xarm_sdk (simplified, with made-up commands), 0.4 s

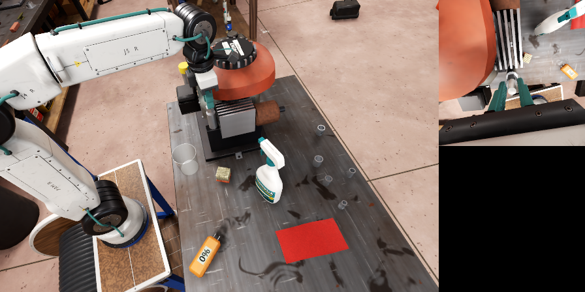R 667 47 327, 0 0 -100, -9 -100 0, 24. Camera 535 -453 795, 16 57 -81, 91 -40 -11
arm.set_servo_cartesian([666.6, 47.3, 327.2, 179.8, -0.2, -5.1])
arm.set_gripper_position(186)

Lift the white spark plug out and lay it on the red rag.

arm.set_servo_cartesian([666.8, 47.3, 321.3, 179.8, -0.2, -5.0])
arm.set_gripper_position(85)
